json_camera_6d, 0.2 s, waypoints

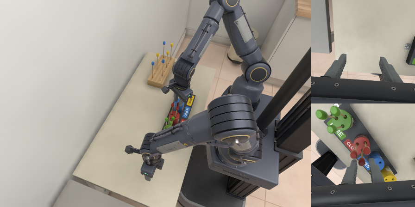R 109 -8 1040, -2 59 81, -60 -65 46, 25. L -16 273 889, -2 59 80, 35 -75 56, 70. Base. Camera 1023, 2 -60 -80
{"right": {"position": [0.109, -0.008, 1.040], "rotation": [-0.798, 0.478, -0.368, -0.603, -0.655, 0.456], "gripper": 0.025}, "left": {"position": [-0.016, 0.273, 0.889], "rotation": [-0.937, -0.291, 0.193, 0.349, -0.750, 0.563], "gripper": 0.070}, "base": [0.000, 0.000, 0.000]}

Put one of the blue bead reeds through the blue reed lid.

{"right": {"position": [0.106, -0.039, 1.032], "rotation": [-0.823, 0.450, -0.347, -0.567, -0.675, 0.472], "gripper": 0.025}, "left": {"position": [-0.016, 0.273, 0.889], "rotation": [-0.937, -0.291, 0.192, 0.349, -0.750, 0.562], "gripper": 0.070}, "base": [0.000, 0.000, 0.000]}
